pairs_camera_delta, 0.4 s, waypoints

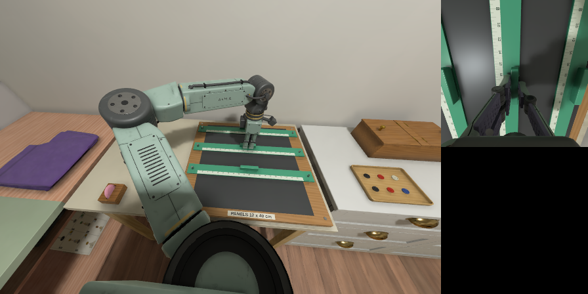R 121 -16 642, 0 67 75, 8 -74 66, 12. Base. Head 5 48. Camera 513, 0 -67 -74

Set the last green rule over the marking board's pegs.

position x=+0 y=+1 z=+1 grip=+15 | base forward=+0 left=+0 turn_left=+0.0
